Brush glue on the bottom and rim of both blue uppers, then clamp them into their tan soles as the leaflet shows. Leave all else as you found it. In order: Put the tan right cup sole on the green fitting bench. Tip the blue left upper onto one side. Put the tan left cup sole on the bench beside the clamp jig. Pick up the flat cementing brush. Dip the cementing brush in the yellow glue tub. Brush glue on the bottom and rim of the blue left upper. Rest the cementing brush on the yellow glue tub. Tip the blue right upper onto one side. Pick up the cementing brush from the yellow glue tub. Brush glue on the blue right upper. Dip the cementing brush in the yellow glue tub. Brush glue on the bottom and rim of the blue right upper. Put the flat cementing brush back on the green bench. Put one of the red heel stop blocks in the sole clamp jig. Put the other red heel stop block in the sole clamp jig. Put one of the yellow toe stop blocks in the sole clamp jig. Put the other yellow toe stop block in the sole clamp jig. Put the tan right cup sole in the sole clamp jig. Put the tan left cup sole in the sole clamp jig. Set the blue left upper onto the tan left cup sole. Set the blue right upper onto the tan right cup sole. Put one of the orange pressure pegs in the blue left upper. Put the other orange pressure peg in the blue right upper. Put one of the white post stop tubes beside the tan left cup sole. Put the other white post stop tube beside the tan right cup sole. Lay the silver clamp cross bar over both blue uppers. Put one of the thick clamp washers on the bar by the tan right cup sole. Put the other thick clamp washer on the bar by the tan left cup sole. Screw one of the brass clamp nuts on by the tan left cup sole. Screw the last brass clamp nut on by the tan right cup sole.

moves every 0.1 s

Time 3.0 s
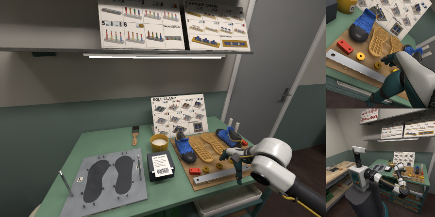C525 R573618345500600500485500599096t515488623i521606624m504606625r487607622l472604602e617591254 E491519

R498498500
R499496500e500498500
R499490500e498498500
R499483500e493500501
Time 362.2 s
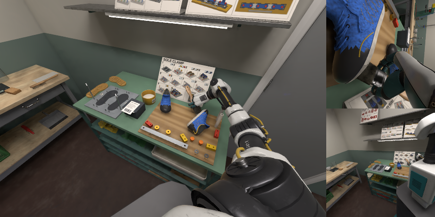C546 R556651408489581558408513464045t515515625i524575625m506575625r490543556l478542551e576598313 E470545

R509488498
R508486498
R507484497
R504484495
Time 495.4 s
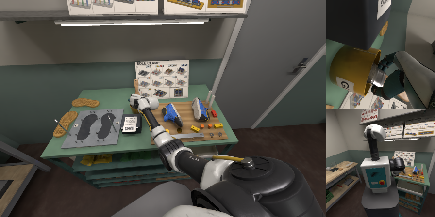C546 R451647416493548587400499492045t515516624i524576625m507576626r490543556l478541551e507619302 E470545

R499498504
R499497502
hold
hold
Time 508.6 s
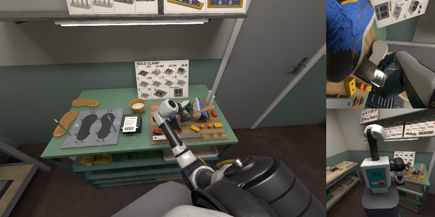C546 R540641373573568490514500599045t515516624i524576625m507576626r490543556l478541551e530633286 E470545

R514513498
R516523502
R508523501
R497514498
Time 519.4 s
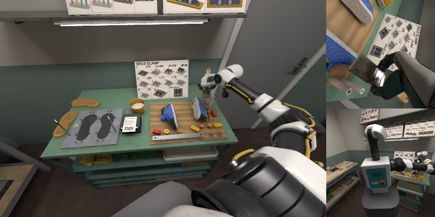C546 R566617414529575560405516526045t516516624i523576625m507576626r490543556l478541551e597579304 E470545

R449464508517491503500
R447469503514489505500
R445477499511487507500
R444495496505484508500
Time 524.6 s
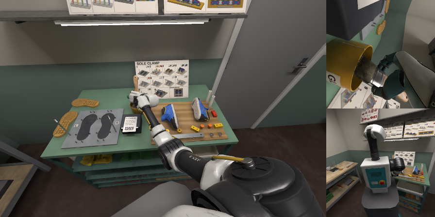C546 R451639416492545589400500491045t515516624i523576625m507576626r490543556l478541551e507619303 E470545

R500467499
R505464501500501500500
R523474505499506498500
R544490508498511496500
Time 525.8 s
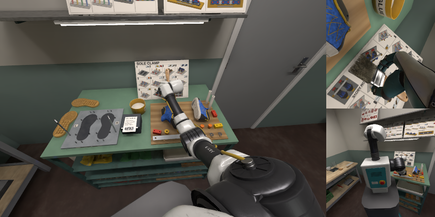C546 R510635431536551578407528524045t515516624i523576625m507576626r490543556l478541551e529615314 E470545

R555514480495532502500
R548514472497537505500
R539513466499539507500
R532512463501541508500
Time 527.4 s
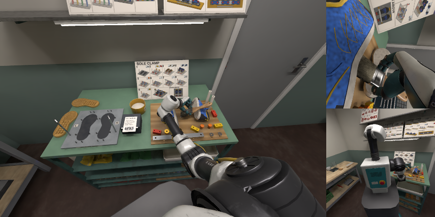C546 R543649391571570489516499599045t515516624i523576625m507576626r490543556l478541551e530627298 E470545

R493500498500500499500i499486498m499483495
R487501497500500498500
R484502495
R487501494500499499500
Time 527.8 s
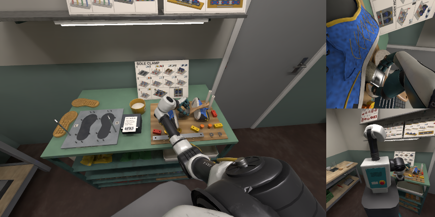C546 R538650390572568489516499599045t515516624i524576626m507576626r490543556l478541551e527627298 E470545

R493501491
R499501489
R501501487
R501500487
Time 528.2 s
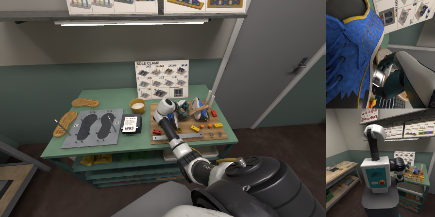C546 R537651386572568490515499599045t515516624i524576626m507576626r490543556l478541551e526629294 E470545

R501500487
R501499488
R501499487
R501499487
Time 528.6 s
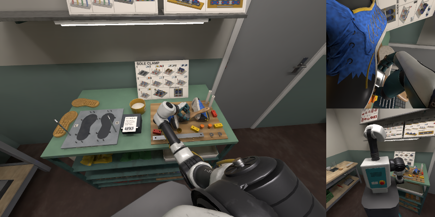C546 R538651381572568490515499599045t515516624i524576626m507576626r490543556l478541551e528631290 E470545

R501499487
R500498489
hold
R499498499
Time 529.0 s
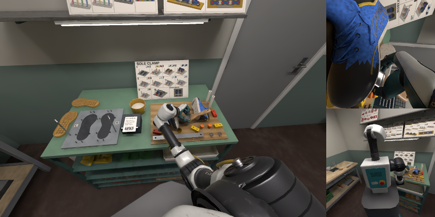C546 R538651378572568490515499599045t515516624i524576626m507576626r490543556l478541551e529632287 E470545

R498498505
R498498509
R498497511
R498497511
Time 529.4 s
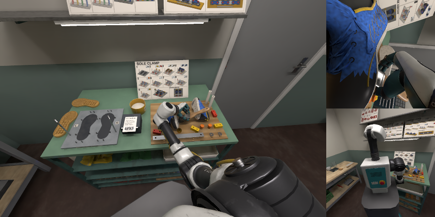C546 R538651382572568490515499599045t515516624i524576626m507576626r490543556l478541551e528631290 E470545

R497496510500500500500
R497497510
R497496510
R498496510
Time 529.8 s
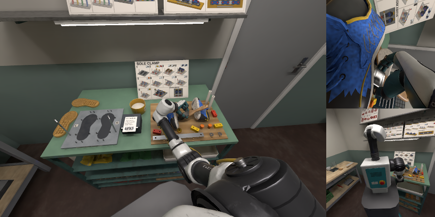C546 R537651387572568489515499599045t515516624i524576626m507576626r490543556l478541551e526629294 E470545

R497496509
R498497507
R499497500
R500499492t503531492i499485497
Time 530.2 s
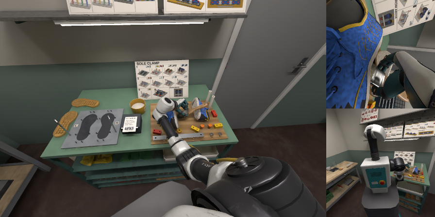C546 R536650389572568489515499599045t515516624i524576626m507576626r490543556l478541551e525627296 E470545

R500500487
R501500486
R501499487
R501499487
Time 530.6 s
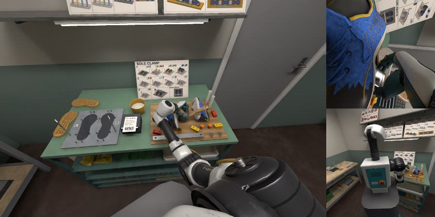C546 R537651384572568490515499599045t516516624i524576626m507576626r490543556l478541551e526630292 E470545

R500499487
R500499487
R500498488
R500498488
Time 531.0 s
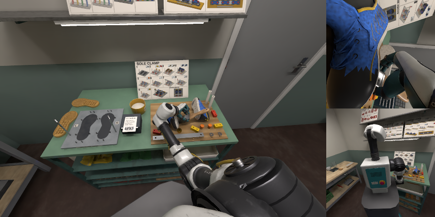C546 R537651379572568490515499599045t516516624i524576626m507576626r490543556l478541551e528632288 E470545

hold
R499499500
R498498506
R498498510
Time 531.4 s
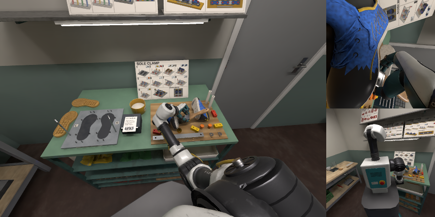C546 R537651380572568489515499599045t516516624i524576626m507576626r490543556l478541551e527632288 E470545

R498497511
R498496511
R497497510
R497496510
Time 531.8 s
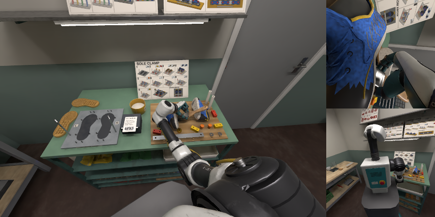C546 R536651385572568489515499599045t516516624i524576626m507576626r490543556l478541551e526630292 E470545

R498496510
R498495510
R500494509
R503491509
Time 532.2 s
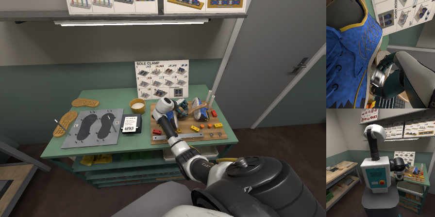C546 R536650389572568489515499599045t516516624i524576626m507576626r490543556l478541551e525627296 E470545

R511488506
R516486502
R513489499
hold
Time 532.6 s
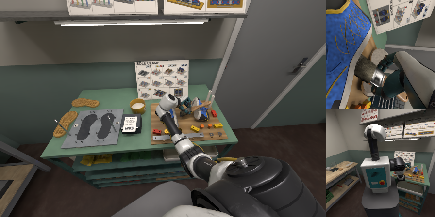C546 R541646391572568490515499599045t516516624i524576626m507576626r490543556l478541551e528627298 E470545

hold
R499498499
hold
R504496495498499501500
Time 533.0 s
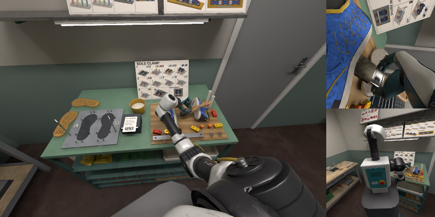C546 R541646390572568489515500599045t516516624i524576626m507576626r490543556l478541551e529627298 E470545

R510492488495496504500
R517488479491491507500
R521484472487486509500
R522483468483481508500
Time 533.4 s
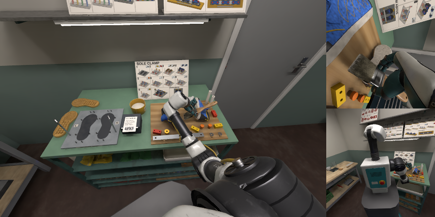C546 R548642382567574490499515599045t516516624i524576626m507576626r490543556l478541551e541628295 E470545

R519485467481477506500
R517489468480475504500
R517494470479476502500
R519499473477478500500
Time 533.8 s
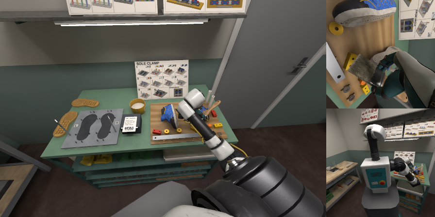C546 R556639369567574492465541584045t516516624i524576626m507576626r490543556l478541551e567623292 E470545

R523503476475479499500t501531492
R529506480473482500500
R535507486472486502500
R541506494473489505500
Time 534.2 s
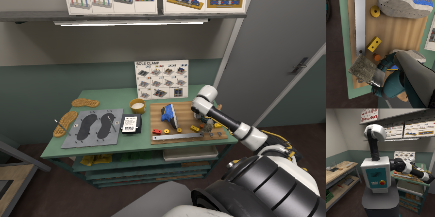C546 R569642361570569482447568551045t515516624i524576626m507576626r490543556l478541551e591601294 E470545

R545503503476491509500
R546501511479493514500
R543501517486493519500
R540502520492493523500
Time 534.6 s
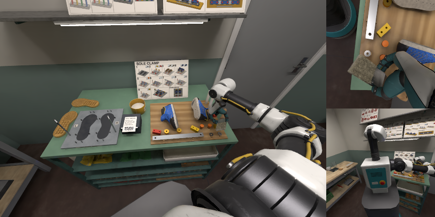C546 R587643366557576470428564526045t514516624i524576626m507576626r490543556l478541551e599581300 E470545

R535503518497490525500
R529507515501487527500
R523508510506485527500
R518508504509484526500
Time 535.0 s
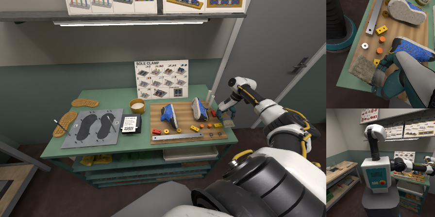C546 R597648372529594481406531512045t514516624i524576626m507576626r490543556l478541551e595582304 E470545

R515505499511484523500
R512502494511484520500
R509499492510487516500
R506498493507491511500
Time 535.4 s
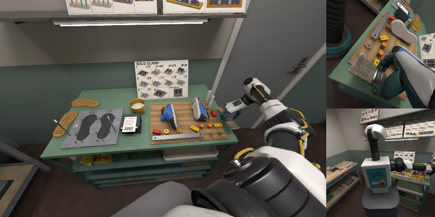C546 R602649372504600498400504495045t514516624i524576626m507576626r490543556l478541551e594582306 E470545

R503497494504495506500
hold
Rt504531492m499483494
R498497497500500500500
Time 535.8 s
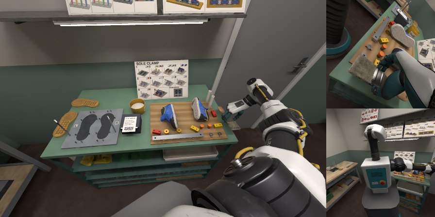C546 R602649371500600500400500492045t515516624i524576626m507576626r490543556l478541551e593582307 E470545

hold
hold
R494499504498505497500
R490500512496510494500
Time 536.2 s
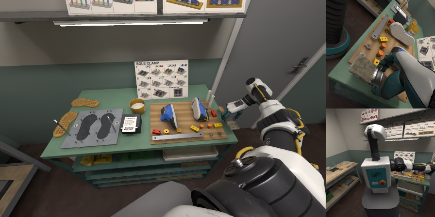C546 R602650373502600498400502496045t516516624i524576626m507576625r490543556l478541551e592582308 E470545

R486498520494516490500
R484494524492521486500
R483487524492525483500
R483479521493528481500
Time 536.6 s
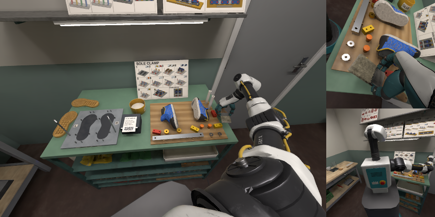C546 R597647383520597484406524526045t516516624i524576626m507576625r490543556l478541551e586586312 E470545

R479473516495529480500
R471471512497528479500
R461474508502524479500
R452479507505520479500t501531492m499484495
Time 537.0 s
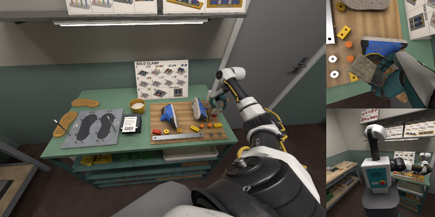C546 R585636388539588471433548556045t516516624i524576626m507576625r490543556l478541551e584590311 E470545

R448485508509519481500
R448488513514520483500
R452493517517521484500
R457499521519523485500
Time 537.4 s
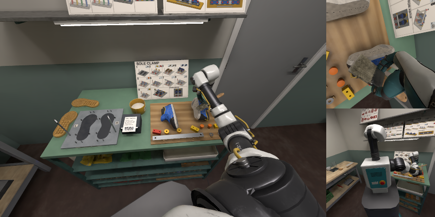C546 R565632394551582475465547581045t515516624i524576626m507576625r490543556l478541551e567605314 E470545

R460506523521524486500
R463514524523522485500
R462522524524518484500
R459526522523511483500
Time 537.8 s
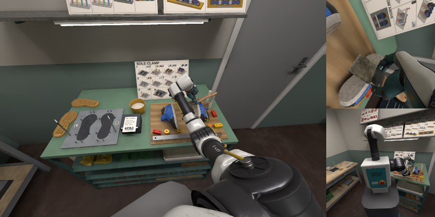C546 R550639405561578484500520598045t515516624i524576626m507576625r490543556l478541551e539614314 E470545

R460526518520505485500
R467521513516501489500
R479515508510500493500
R491507503505499496500
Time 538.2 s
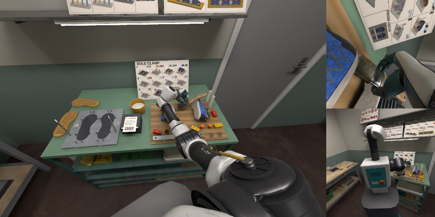C546 R538647411571570497504500600045t515516624i524576626m507576625r490543556l478541551e524616312 E470545

hold
hold
R500499498
hold
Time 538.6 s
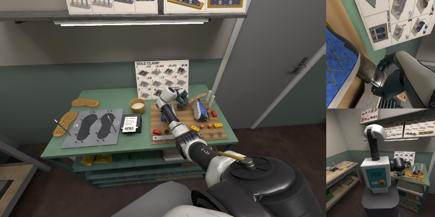C546 R538647411572570498504499600045t515516624i524576626m507576625r490543556l478541551e524617311 E470545

hold
R493500498500500499500
R487501497
R484501497500500498500
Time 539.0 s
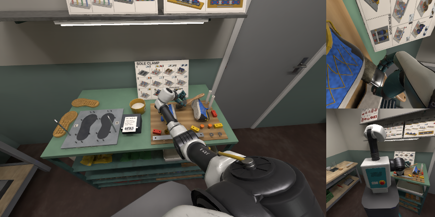C546 R535648411572569498504499600045t515516624i524576626m507576625r490543556l478541551e522616311 E470545

R486500498
R490498502501501499500
R494496506
R496494507500500500500
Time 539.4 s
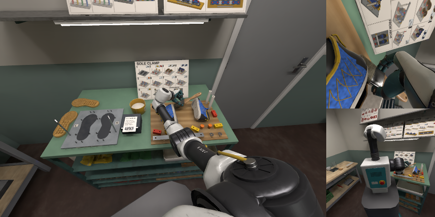C546 R531648412573568497505499600045t515516624i524576626m506576625r490543556l478541551e518614313 E470545

R496492506
R496491505
R496491504
R496490503
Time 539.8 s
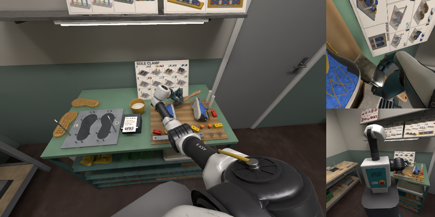C546 R530646415573568497504499600045t515516624i524576626m506576625r490543556l478541551e516611315 E470545

R496489501
R496488500
R496489499
R496489498
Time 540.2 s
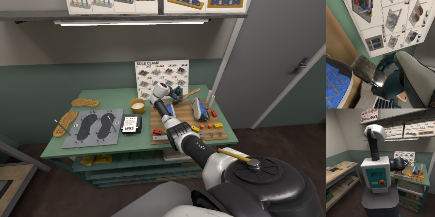C546 R528642416573568497504499600045t515516624i524576626m506576625r490543556l478541551e515609316 E470545

R497489496
R497489494
R497490493
R498491492
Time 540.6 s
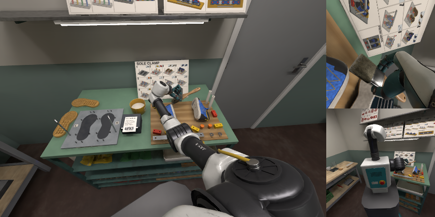C546 R527638414573568498504499600045t516516624i524576626m506576625r490543556l478541551e515610316 E470545

R498492491
R499493490
R502495490
R512502494i497484496m500487496
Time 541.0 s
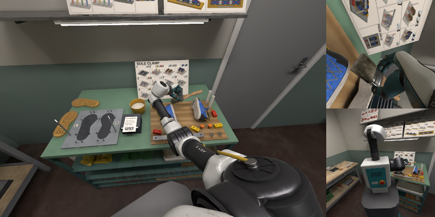C546 R528637411573568497504499600044t515516624i524576626m506574625r490543556l478541551e516613313 E470545

R520511498
R521524499
R514531498
R501523496
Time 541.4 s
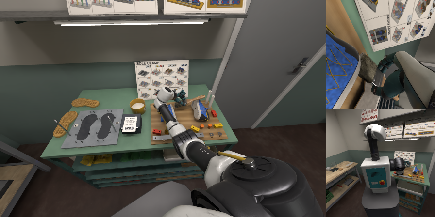C546 R535648410573568497504500600044t515516624i523576625m506574625r490543556l478541551e521616312 E470545

R490508497
R486499499
R488497502
R492496505
